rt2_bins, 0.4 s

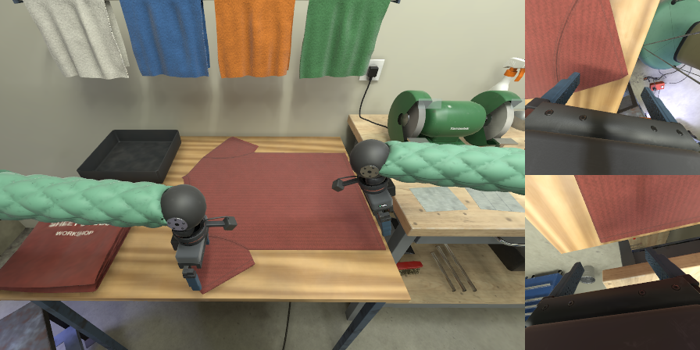R 576 -320 910, 0 -37 -93, 100 1 0, 110. L 451 154 872, 0 0 -100, -100 -1 0, 110. Base. Head 0 41. Camera 146 -1 1433, 75 0 -66, 0 -100 0

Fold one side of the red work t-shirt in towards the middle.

0 127 123 117 128 128 128 42 128 129 122 127 128 128 42 128 128 128 128 128
